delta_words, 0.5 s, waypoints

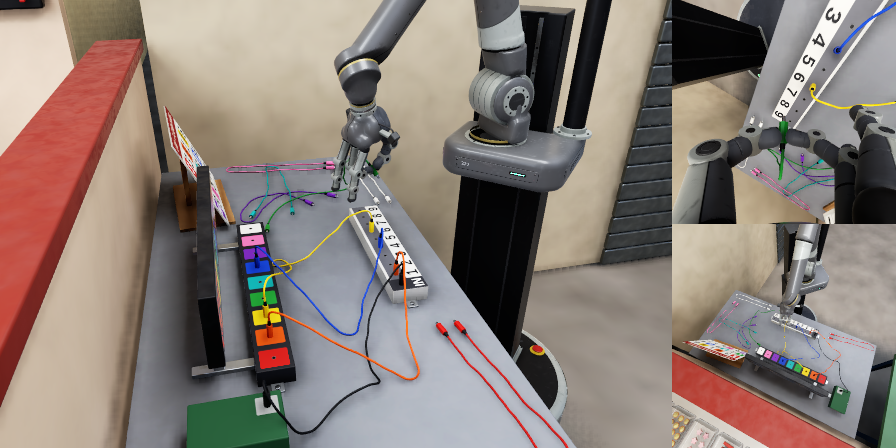R 86 542 1264, 16 95 27, -78 29 -55, 4, tips 0 -15 158, 30 94 177, 0 12 161, -30 97 176. Base. Camera 1535, -1 48 88, 100 1 0

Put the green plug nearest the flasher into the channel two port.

R right 20 down 2 near 125 tipaway 18 cw 10 tipleft 18 close 3t500519486i500500500m500469476r500500500 B500500500
